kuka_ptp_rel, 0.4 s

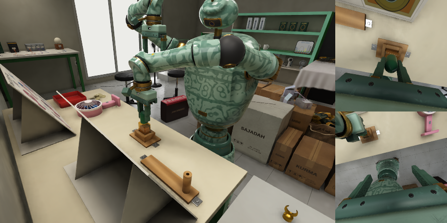R joints 143 39 -90 112 -95 125 -147, 384 -148 318, 0 0 -100, 0 -100 0, 110. L joints 121 1 -113 73 141 -90 92, 541 -25 103, 0 1 -100, 0 -100 -1, 31. Torso joints 229. Base. Camera 912 485 444, -63 -64 -45, -72 69 2

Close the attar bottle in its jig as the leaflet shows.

R: PTP_REL {A1 0.01, A2 -0.01, A3 0.04, A4 0.05, A5 0.02, A6 -0.01, A7 0.07}
L: PTP_REL {A1 0.20, A2 0.05, A3 0.08, A4 0.11, A5 0.17, A6 -0.13, A7 0.10}
L: GRIP(75.5)
